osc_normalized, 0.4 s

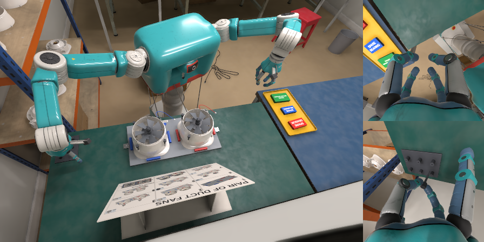R 250 -685 95, -42 -19 -89, 41 -91 0, 7, tips 0 -10 123, 85 0 118, 0 10 123, -84 0 117. L 452 196 180, 0 -1 -100, -6 -100 1, 31, tips 0 22 123, 22 0 123, 0 -22 123, -22 0 123. Base. Camera 724 -495 764, -41 35 -84, 56 83 6

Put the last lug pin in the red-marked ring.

[0.141, 0.112, 0.197, 0.062, -0.164, 0.009, 1.00, 0.000, 0.000, 0.000, -0.012, 0.000, 0.004, 0.000, 0.000, 0.000, 0.041, 0.000, 0.014, 0.000, 0.000, 0.000, 0.000, 0.000, 0.000, 0.51, 0.000, 0.000, 0.000, 0.000, 0.000, 0.000, 0.000, 0.000, 0.000, 0.000, 0.000, 0.000, 0.000, 0.000, 0.000]
